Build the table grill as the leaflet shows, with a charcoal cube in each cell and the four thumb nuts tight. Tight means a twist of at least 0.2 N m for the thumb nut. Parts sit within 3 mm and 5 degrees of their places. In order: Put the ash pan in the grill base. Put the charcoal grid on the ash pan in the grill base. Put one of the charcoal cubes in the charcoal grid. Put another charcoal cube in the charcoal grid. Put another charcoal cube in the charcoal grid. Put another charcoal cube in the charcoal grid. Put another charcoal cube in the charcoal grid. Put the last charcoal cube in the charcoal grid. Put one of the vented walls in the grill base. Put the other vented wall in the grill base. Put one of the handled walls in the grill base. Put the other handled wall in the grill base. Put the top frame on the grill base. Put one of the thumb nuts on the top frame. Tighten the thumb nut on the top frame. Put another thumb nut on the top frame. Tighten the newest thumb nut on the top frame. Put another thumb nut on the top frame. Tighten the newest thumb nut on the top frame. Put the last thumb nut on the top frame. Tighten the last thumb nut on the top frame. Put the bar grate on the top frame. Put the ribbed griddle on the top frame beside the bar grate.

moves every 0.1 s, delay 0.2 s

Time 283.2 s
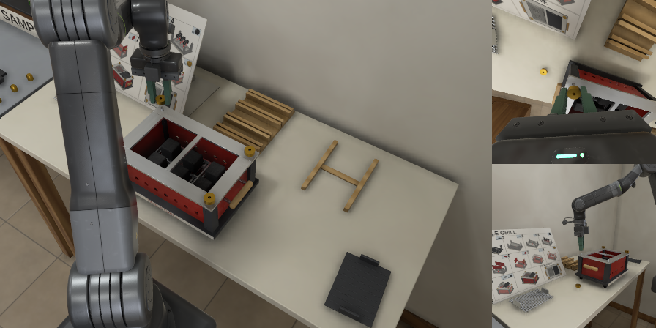C551 R452707463498599486599500485025e444597394

hold
hold
hold
hold
hold
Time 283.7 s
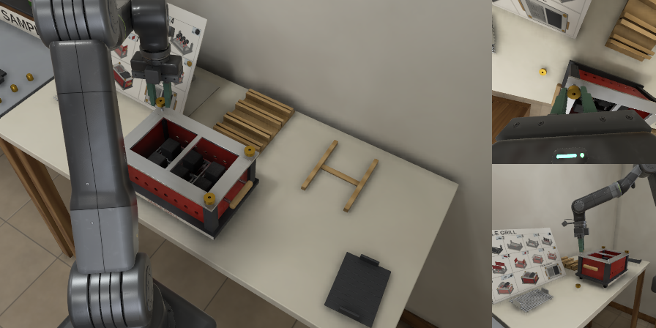C551 R452708463498599486599500485025e444598395

R501500498501500500500
R501502498
R500503499
R500504499
R500505499
R500505498
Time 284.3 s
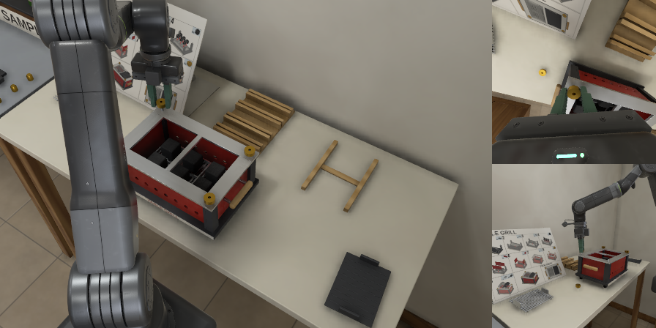C551 R452709463498599486599500485025e444598395

R500504499
R501501499
hold
hold
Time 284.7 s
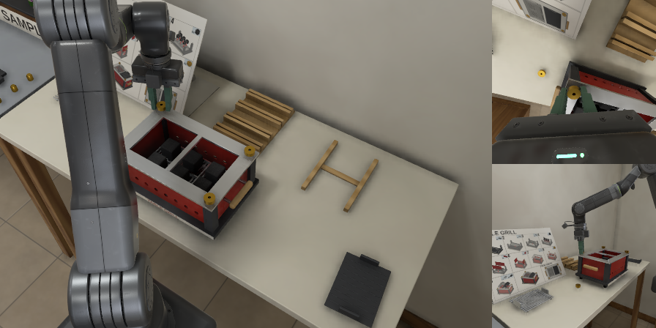C551 R452711463498599486599500485025e444599396

R500499499
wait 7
R500499499500500500510
R500499499500500500508
hold
hold
R501499498501500500500
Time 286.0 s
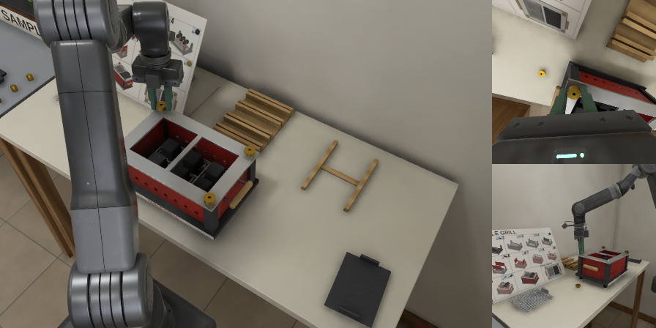C551 R452711463498599486599500485035e444599396

R501500498503500500500
R501500499505500499500
R500499499506500499500
R500498499507500499500
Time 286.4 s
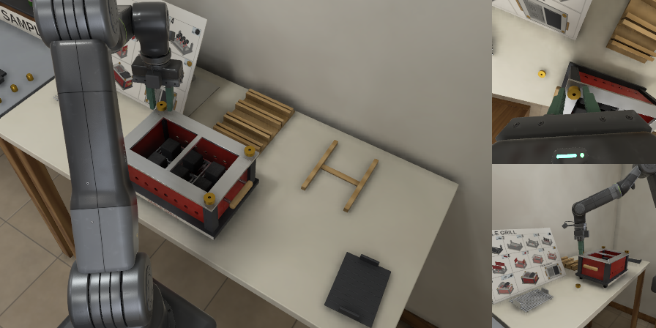C551 R452711463498599489599500485033e444598395

R501498499507500499500
R501499498505500499500
R500499499503500500500
hold
